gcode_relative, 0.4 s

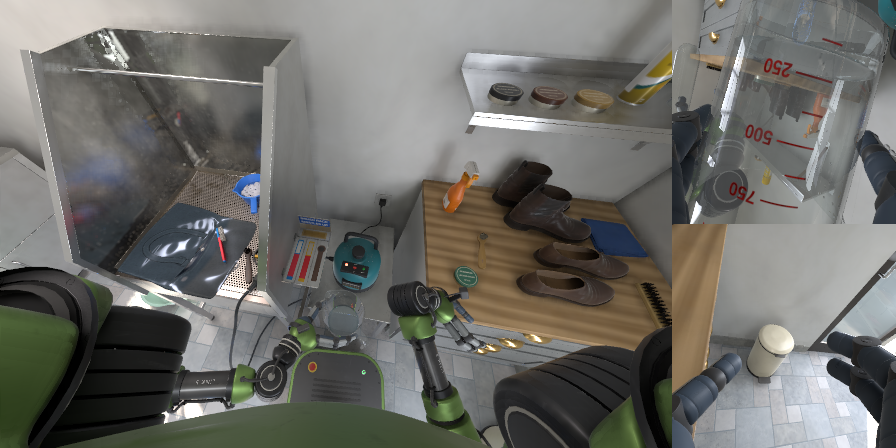R 243 -348 996, -41 -82 -40, -86 20 47, 67, tips 0 -43 146, 12 42 147, -12 42 146. L 257 4 949, 49 -85 -20, 84 52 -17, 113, tips 0 67 147, 12 -60 149, -12 -67 148. Base. Head 5 55. Camera 104 3 1650, 57 5 -82, 9 -100 0

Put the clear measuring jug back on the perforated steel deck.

T1 G91 G1 X-0.3 Y0.4 Z0.3 A0.0 B0.0 C0.0 S67.4
T2 G91 G1 X-0.2 Y0.5 Z-0.3 A0.2 B0.0 C0.0 S97.8
M100 (base) -28.2 66.1 -1.7
